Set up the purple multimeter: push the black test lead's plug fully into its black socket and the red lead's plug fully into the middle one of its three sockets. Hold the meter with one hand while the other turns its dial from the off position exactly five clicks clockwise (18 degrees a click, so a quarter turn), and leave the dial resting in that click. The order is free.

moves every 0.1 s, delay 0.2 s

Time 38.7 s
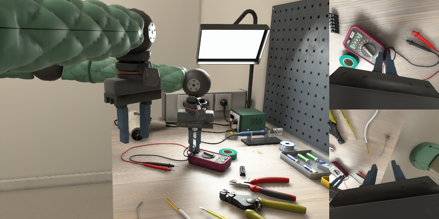C514 R484551389500600500425500433041e432496273 L523587459500600499401500515009e398518485

L498502500
L498503500
L498505500
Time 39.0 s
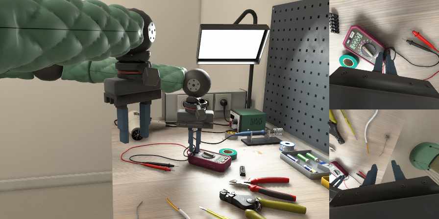C514 R484551389500600500425500433041e432497273 L523587459500600499401500515009e398518485

L498506500
L498509500
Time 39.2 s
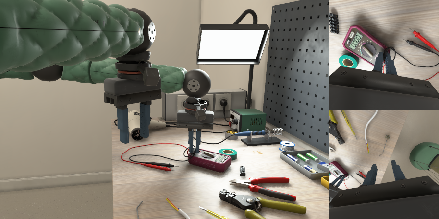C514 R484551389500600500425500433041e432497273 L523588459500600499401500515009e398519485

L498511500
L498511500
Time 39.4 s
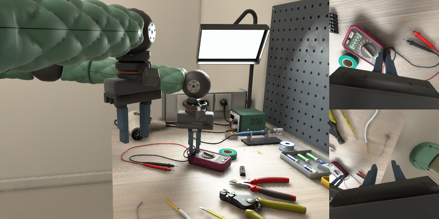C514 R484551389500600500425500433041e432497273 L523588459500600499401501515009e398519485

L498509500
hold
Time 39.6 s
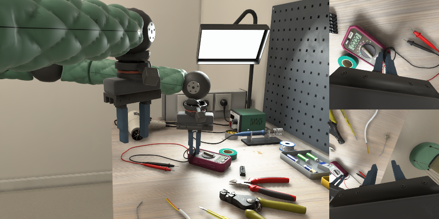C514 R484551389500600500425500433041e433497273 L523589459501600499401501515009e398520484

hold
L498504500
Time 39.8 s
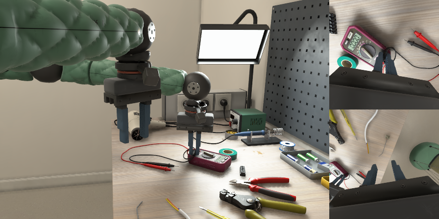C514 R484551389500600500425500433041e433497273 L523589459500600499401500515009e399520484

L498501500500500500510
L498500500500500500508e506502486
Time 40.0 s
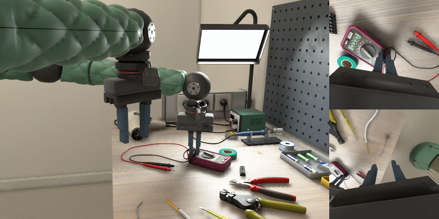C514 R484551389500600500425500433041e433497273 L523589459500600499401500515009e399520484

hold
hold
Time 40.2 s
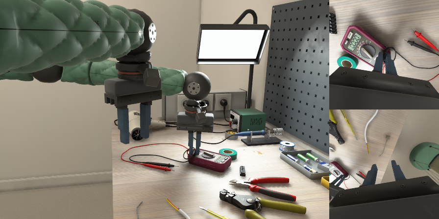C514 R484552389500600500425500433041e433497273 L523590459500600499401500515015e399520484

L498498500
L498494500
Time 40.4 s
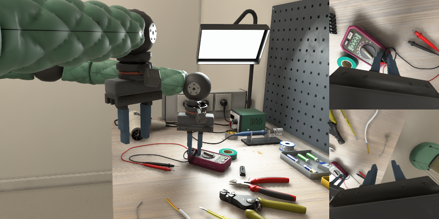C514 R484552389500600500425500433041e432497273 L524590459500600499401500515017e399519485

L498491500
L498486500
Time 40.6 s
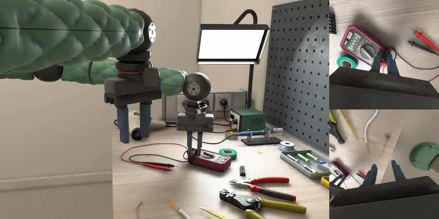C514 R484551389500600500425500433041e432497273 L523590459500600499401500515017e398519485

L498480500500500500504
L494474501
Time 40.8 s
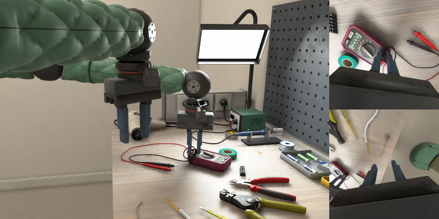C514 R484551389500600500425500433041e432496273 L523588459500600499401500515017e398518485

L489470503499500500511
L480469507
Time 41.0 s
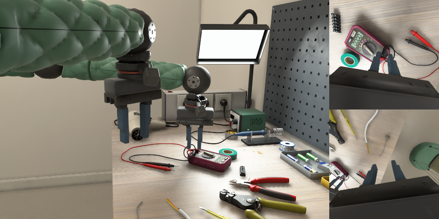C514 R484551389500600500425500433041e432496273 L523583459500600499401500515021e398516486

L471470510500500500514e488490522
Re502504507 L464468513e482487529
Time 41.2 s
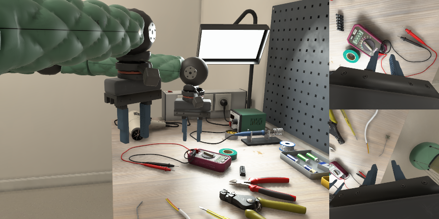C514 R484551389500600500425500433041e432496273 L520577460500600498401500515032e396514490

L460467514500500500510e480488531
L461472514
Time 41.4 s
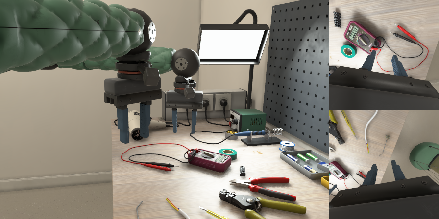C514 R484551389500600500425500433041e432496273 L513570462500600499401501515046e392511497

L468475511500500501504
L477482507
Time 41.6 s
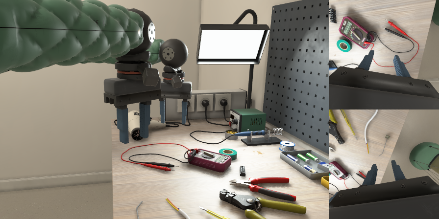C514 R484552389500600500425500433041e432496273 L504564466501600499401501515056e385507507

L486489504
L493494501
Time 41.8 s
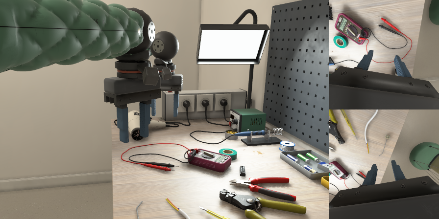C514 R484551390500600500425500434041e432497273 L498559468501600499401501515060e380504513

hold
L499498499
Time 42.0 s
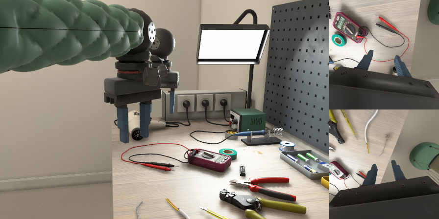C514 R484551390500600500425500433041e432497273 L496557469500600499401500515060e377504516

hold
hold
L498498499
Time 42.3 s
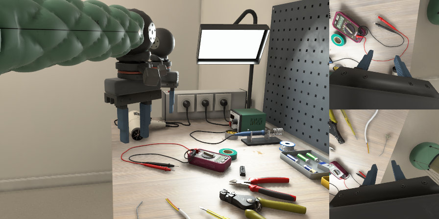C514 R484551390500600500425500433041e433497273 L496557469500600499401500515060e377504516

hold
hold
hold
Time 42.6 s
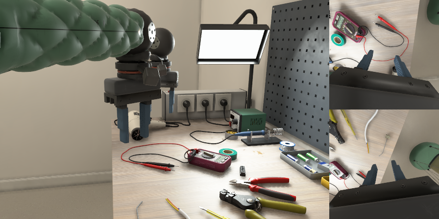C514 R484551390500600500425500433041e432497273 L496557469500600499401500515060e377504516

hold
hold
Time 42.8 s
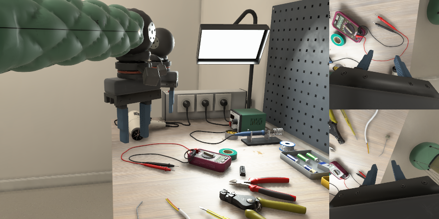C514 R484551390500600500425500433041e432497273 L496557469500600499401500515060e377504516

hold
hold
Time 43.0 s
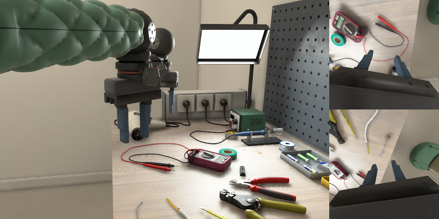C514 R484551390500600500425500433041e432497273 L496557469500600499401500515060e377504516

hold
hold
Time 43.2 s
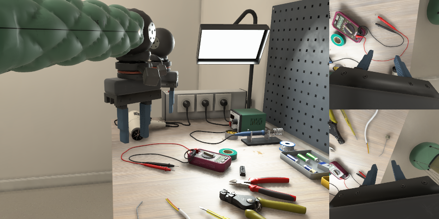C514 R484551390500600500425500433041e432497273 L496557469500600499401500515060e377504516

hold
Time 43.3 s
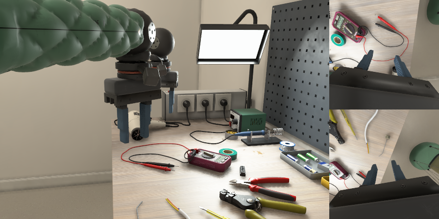C514 R484551390500600500425500433041e432497273 L496557469500600499401500515060e377504516

L499498499
done
